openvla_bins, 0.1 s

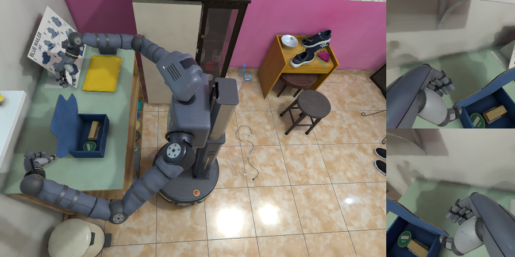R -630 -225 1140, 20 93 30, -98 21 1, 32, tips 15 23 124, 21 70 125, 4 70 125, -12 71 121, -27 73 110. L -616 115 958, 15 -28 95, 99 7 -14, 31, tips 15 -24 124, 21 -70 125, 4 -70 125, -12 -71 122, -27 -72 109. Base. Camera 1184, 8 -47 -88

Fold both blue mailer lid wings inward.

127 139 132 128 127 126 71 128 129 128 128 127 128 128 128 128 128 126 128 128 126 128 128 125 140 128 129 127 71 128 126 128 128 129 128 128 128 128 128 130 128 128 130 128 128 128 128
